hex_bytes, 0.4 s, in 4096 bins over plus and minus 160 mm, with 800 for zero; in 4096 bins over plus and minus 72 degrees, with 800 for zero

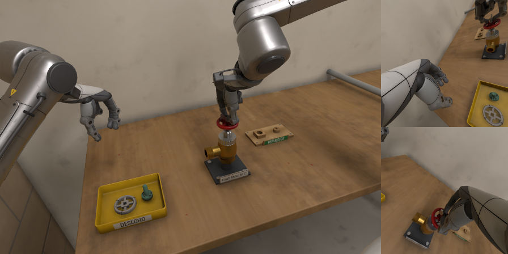R 75 327 523, 0 100 0, -29 0 96, 1, tips 18 38 122, 19 63 123, 7 48 68, -11 47 60. L -241 318 489, 0 100 0, -38 0 -93, 39, tips 14 -23 134, 25 -78 135, 7 -79 135, -11 -44 71. Base. Camera 510, -4 55 83, 100 7 0

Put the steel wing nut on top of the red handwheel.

8087F38097F68019EBFFB8008008008008008008008008008008008008008008008008008009F3800800800800800800800800800800800800800800800
